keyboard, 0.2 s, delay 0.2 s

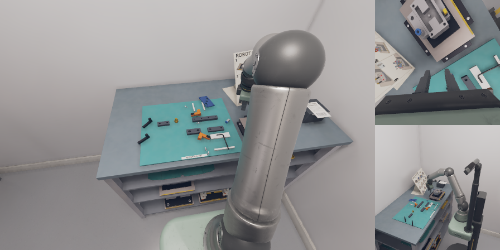R 279 521 589, 16 97 16, -38 21 -90, 33. Base. Head -9 49. Camera 660, 0 75 66, 100 0 0

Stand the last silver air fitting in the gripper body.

> a20 f13 k1 q16 l5
